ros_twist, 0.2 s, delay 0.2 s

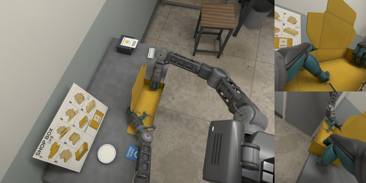R 512 -470 824, 2 2 -100, 4 100 2, 26, tips 16 29 123, 21 69 125, 4 70 125, -13 72 122. L 575 -253 821, 11 -78 -61, -92 15 -36, 68, tips 24 -6 121, 21 -89 125, 4 -89 125, -12 -89 122. Base. Camera 347 133 1973, 22 -40 -89, -94 -34 -8

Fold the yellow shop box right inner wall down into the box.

right_twist: {linear: {x: 0.001, y: 0.014, z: -0.006}, angular: {x: -0.33, y: -0.06, z: 0.05}}
right_gripper: {position: 0.000}
right_thumb: {thumb_x: -0.001, thumb_y: 0.016, thumb_z: -0.009}
right_index: {index_x: 0.000, index_y: -0.012, index_z: -0.009}
right_middle: {middle_x: 0.000, middle_y: -0.005, middle_z: -0.006}
right_ring: {ring_x: 0.000, ring_y: -0.016, ring_z: -0.004}
left_twist: {linear: {x: 0.000, y: 0.000, z: 0.000}, angular: {x: 0.00, y: 0.00, z: 0.00}}
left_gripper: {position: 0.074}
left_thumb: {thumb_x: 0.000, thumb_y: 0.000, thumb_z: 0.000}
left_index: {index_x: 0.000, index_y: 0.000, index_z: 0.000}
left_middle: {middle_x: 0.000, middle_y: 0.000, middle_z: 0.000}
left_ring: {ring_x: 0.000, ring_y: 0.000, ring_z: 0.000}
cmd_vel: {linear: {x: 0.000, y: 0.000}, angular: {z: 0.00}}
